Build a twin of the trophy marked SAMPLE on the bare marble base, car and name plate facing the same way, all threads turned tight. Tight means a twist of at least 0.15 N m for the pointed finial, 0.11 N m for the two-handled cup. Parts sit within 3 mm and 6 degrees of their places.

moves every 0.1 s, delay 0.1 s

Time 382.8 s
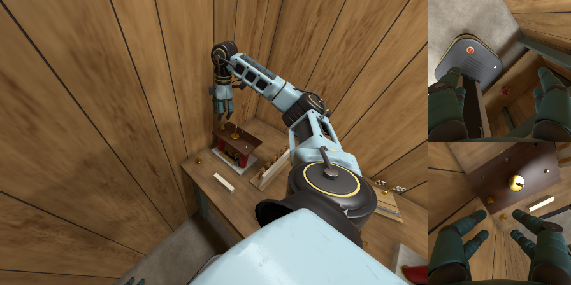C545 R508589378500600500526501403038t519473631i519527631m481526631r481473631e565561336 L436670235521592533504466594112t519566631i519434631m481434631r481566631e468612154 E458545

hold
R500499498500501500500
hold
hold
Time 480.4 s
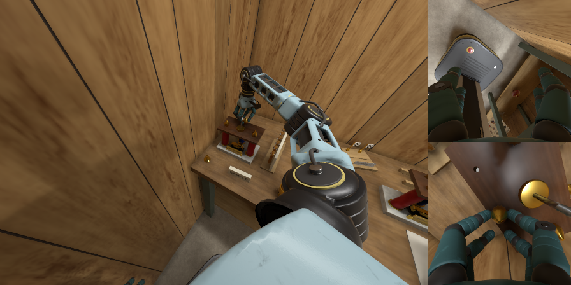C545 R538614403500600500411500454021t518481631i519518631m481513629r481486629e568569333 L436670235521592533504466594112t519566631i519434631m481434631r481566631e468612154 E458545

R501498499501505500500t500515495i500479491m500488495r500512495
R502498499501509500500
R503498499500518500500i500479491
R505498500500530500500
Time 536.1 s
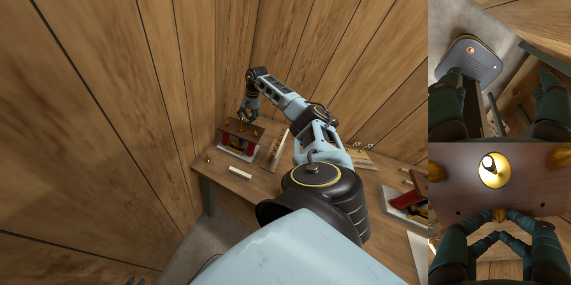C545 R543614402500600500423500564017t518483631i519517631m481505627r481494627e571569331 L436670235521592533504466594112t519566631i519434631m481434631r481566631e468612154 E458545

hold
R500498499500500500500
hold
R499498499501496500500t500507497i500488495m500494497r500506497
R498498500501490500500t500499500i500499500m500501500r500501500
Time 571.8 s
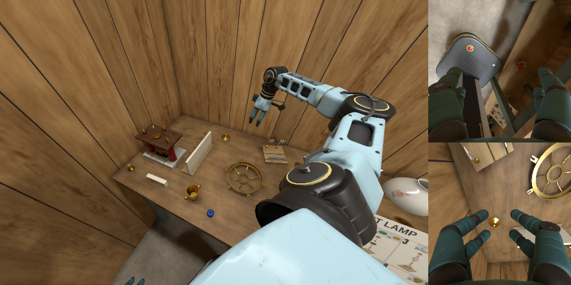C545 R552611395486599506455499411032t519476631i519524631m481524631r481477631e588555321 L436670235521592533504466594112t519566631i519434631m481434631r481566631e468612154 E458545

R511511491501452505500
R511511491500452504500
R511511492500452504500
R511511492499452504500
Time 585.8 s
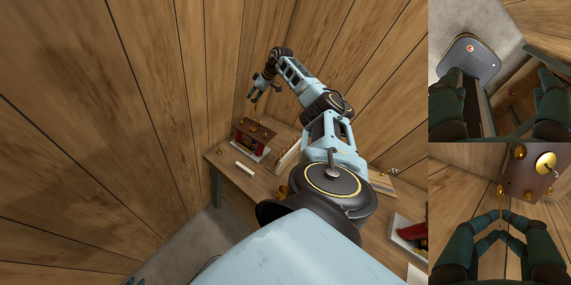C545 R549594422473592530447512416000t519494631i519508631m481505630r481494630e575559331 L436670235521592533504466594112t519566631i519434631m481434631r481566631e468612154 E458545

R492518503497522513500
R496517501498512507500
R499512499
hold
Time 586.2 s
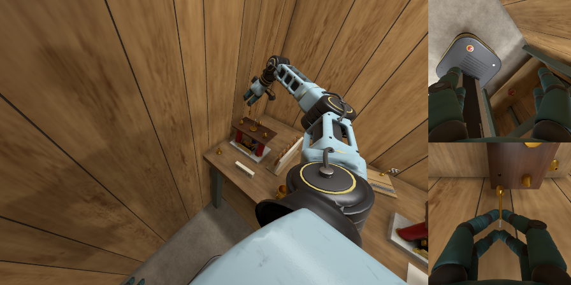C545 R546600423468589534427500431000t519494631i519508631m481505630r481494630e576560330 L436670235521592533504466594112t519566631i519434631m481434631r481566631e468612154 E458545

hold
hold
hold
R501505498501499500500
R501511497
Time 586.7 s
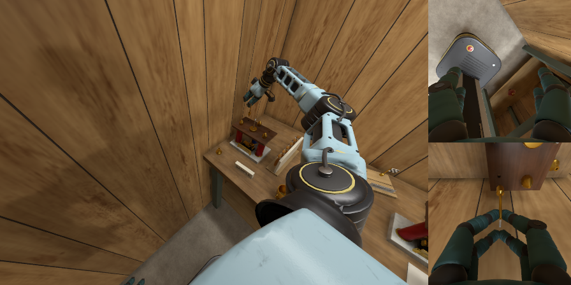C545 R546601423468589533427500432000t519494631i519508631m481505630r481494630e576561330 L436670235521592533504466594112t519566631i519434631m481434631r481566631e468612154 E458545

R502516497502498501500
R502516497
R502511497
hold
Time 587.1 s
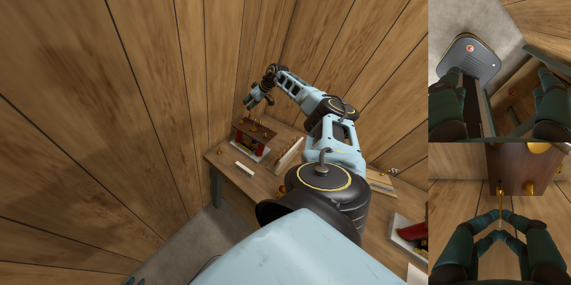C545 R546606423467588534428500430000t519494631i519508631m481505630r481494630e578561329 L436670235521592533504466594112t519566631i519434631m481434631r481566631e468612154 E458545

R501501498
hold
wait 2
R499500498
R499501498
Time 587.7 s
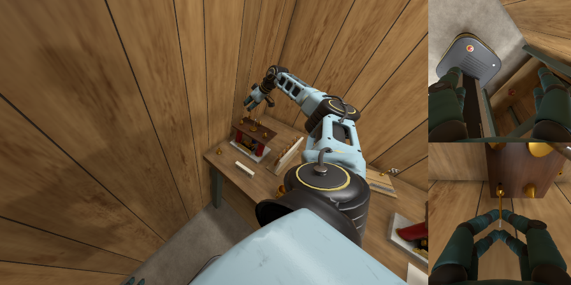C545 R547607423467588534428500430000t519494631i519508631m481505630r481494630e578562328 L436670235521592533504466594112t519566631i519434631m481434631r481566631e468612154 E458545

R499503498
R500504499
R500505499
R500506499
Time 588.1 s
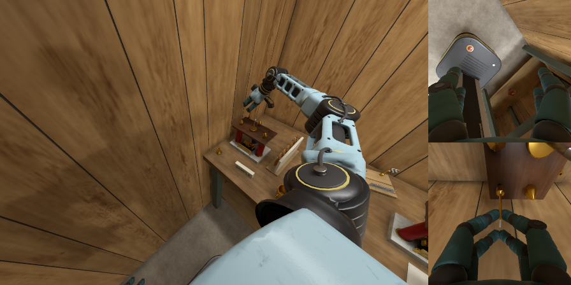C545 R546609423467588534428500430000t519494631i519508631m481505630r481494630e578562328 L436670235521592533504466594112t519566631i519434631m481434631r481566631e468612154 E458545

R500506498
R500505498
R500503498
R500501499
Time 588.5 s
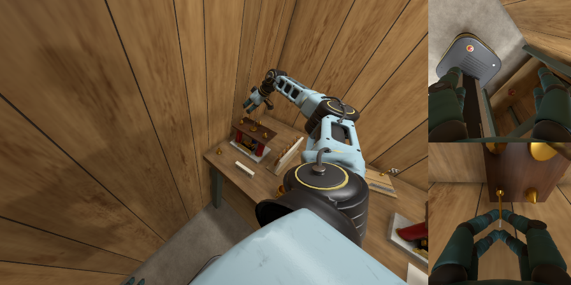C545 R546611423467588534428500430000t519494631i519508631m481505630r481494630e578562328 L436670235521592533504466594112t519566631i519434631m481434631r481566631e468612154 E458545

hold
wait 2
Rt500505498i500491496m500493497r500507497
Rt500500501i500500501m500501500r500501500
Rt500498500i500502500m500502500r500498500
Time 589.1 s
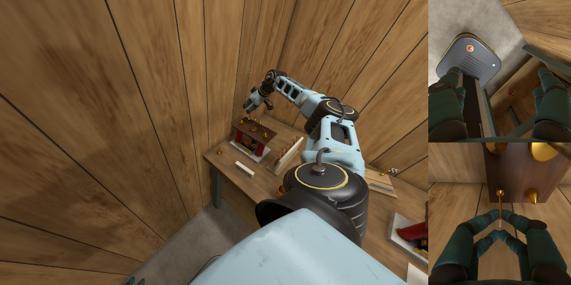C545 R546611423467588534428500430000t519494631i519509631m481505630r481494631e578562328 L436670235521592533504466594112t519566631i519434631m481434631r481566631e468612154 E458545

Rt500496500i500504500m500504500r500496500
Rt500489499i500509499m500509500r500490500
Ri500509499r500492500
Ri500504499m500507500r500494500
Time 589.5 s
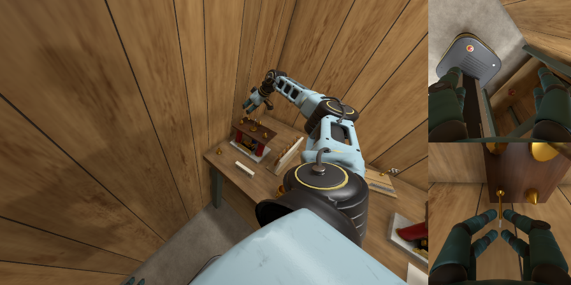C545 R547611423467588534428500430012t519486631i519515631m481512631r481487631e578562328 L436670235521592533504466594112t519566631i519434631m481434631r481566631e468612154 E458545

Rt500498500i500501500
hold
hold
R500494498t500499500i500502500m500503500r500497500
R500487498501499500500
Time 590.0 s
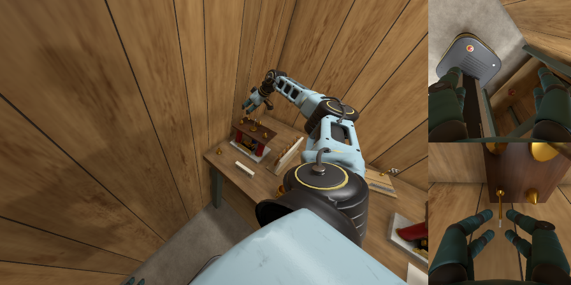C545 R546611423467588534428500430019t519482631i519517631m481517631r481483631e578562328 L436670235521592533504466594112t519566631i519434631m481434631r481566631e468612154 E458545

R499475496500497499500
R497466490499494497500
R493467477498484493500
R489474464496475489500
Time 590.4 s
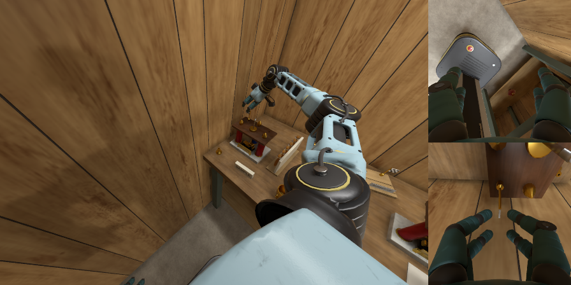C545 R546605422467588533430501428021t519481631i519519631m481519631r481481631e579561328 L436670235520592533504466594112t519566631i519434631m481434631r481566631e468612154 E458545

R487482457496469487500
R488488458495470487500
R491491466496476489500
R493494476497483492500
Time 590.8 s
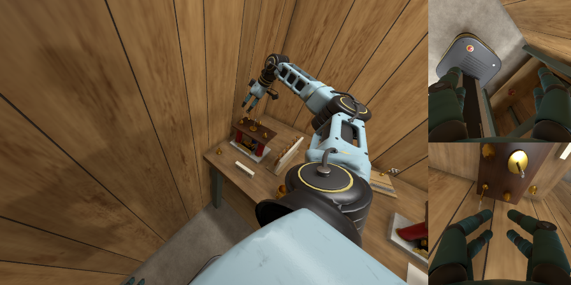C545 R543598410471593521455506411022t519481631i519519631m481519631r481481631e582559326 L436670235521592533504466594112t519566631i519434631m481434631r481566631e468612154 E458545

R496497486
hold
hold
R500499498499499500500
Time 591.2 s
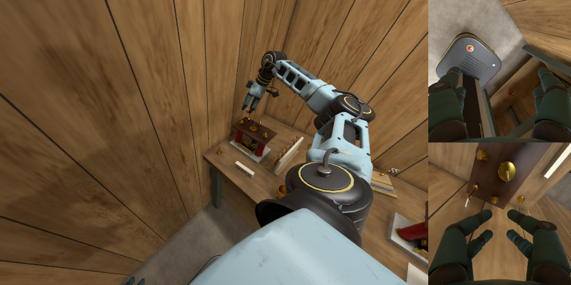C545 R541597404475596515469506405022t519481631i519519631m481519631r481481631e582558326 L436670235521592533504466594112t519566631i519434631m481434631r481566631e468612154 E458545

hold
hold
hold
B500498497
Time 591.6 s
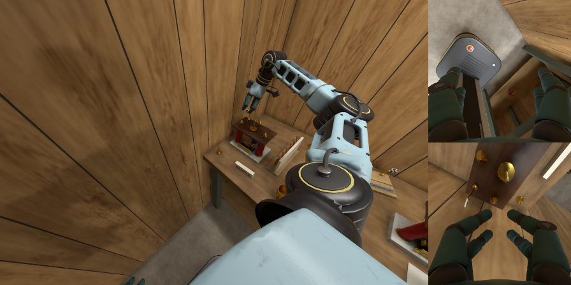C545 R541597404475596514470506405022t519481631i519519631m481519631r481481631e582558326 L436670235521592533504466594112t519566631i519434631m481434631r481566631e468612154 E458545

B499494488
B498488475
B496481462
B495474450
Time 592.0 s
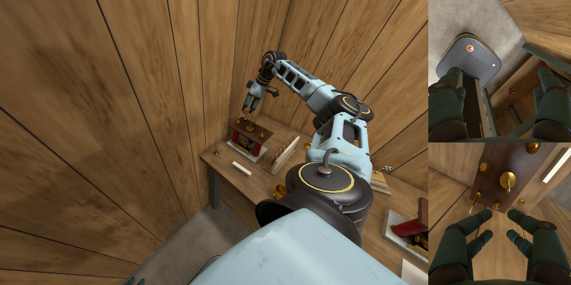C545 R541597404475596514470506405022t519481631i519519631m481519631r481481631e583558326 L437670235521592533504465594112t519566631i519434631m481434631r481566631e469612154 E458545

B494469440
B493465432
B491462426
B491460422
